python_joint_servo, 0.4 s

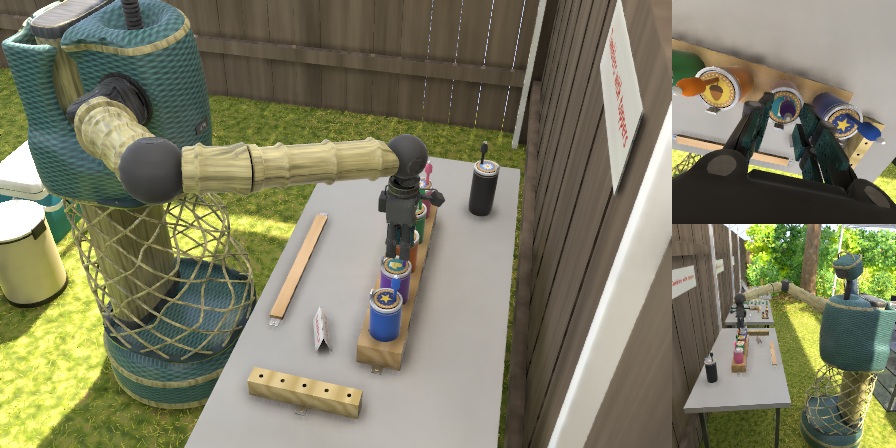R joints 114 42 64 90 107 80 -142, 828 -255 217, 1 0 -100, 7 -100 0, 36. Torso joints 561. Base. Camera 1065 -1313 1147, -27 73 -63, 94 34 -1
arm.servo_j([1.983, 0.737, 1.109, 1.565, 1.872, 1.397, -2.476])
arm.gripper.move(0.036)
torso.move(0.561)
base.move(0.000, 0.000, 0.000)

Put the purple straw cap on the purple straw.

arm.servo_j([2.017, 0.736, 1.122, 1.555, 1.897, 1.438, -2.485])
